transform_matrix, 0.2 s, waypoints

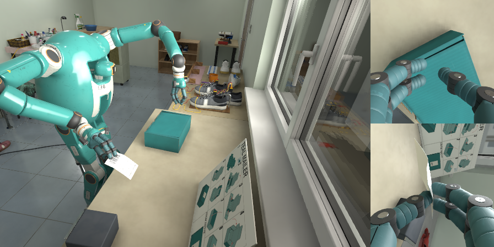R 429 -440 926, 89 -34 -31, 31 -4 95, 0, tips 0 -7 145, 12 6 146, -12 6 146. L 532 134 929, 9 -4 -99, 87 -48 10, 14, tips 0 16 145, 12 -15 146, -12 -15 146. Base. Camera 842 -1039 1476, -19 85 -49, 96 26 6
right matrix: 0.330 0.312 0.891 0.429 0.941 -0.038 -0.336 -0.440 -0.071 0.949 -0.306 0.926; gripper: 0.000; thumb: 0.000 -0.007 0.145; index: 0.012 0.006 0.146; middle: -0.012 0.006 0.146
left matrix: 0.484 0.870 0.091 0.532 0.875 -0.483 -0.042 0.134 0.008 0.100 -0.995 0.929; gripper: 0.014; thumb: 0.000 0.016 0.145; index: 0.012 -0.015 0.146; middle: -0.012 -0.015 0.146
base: 0.000 0.000 0.000

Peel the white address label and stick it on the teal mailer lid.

right matrix: 0.329 0.327 0.886 0.433 0.941 -0.031 -0.338 -0.407 -0.083 0.944 -0.318 0.930; thumb: 0.000 0.003 0.140; index: 0.012 -0.003 0.142; middle: -0.012 -0.004 0.142
left matrix: 0.484 0.870 0.092 0.532 0.875 -0.483 -0.042 0.134 0.008 0.100 -0.995 0.929; index: 0.012 -0.015 0.147; middle: -0.012 -0.015 0.147
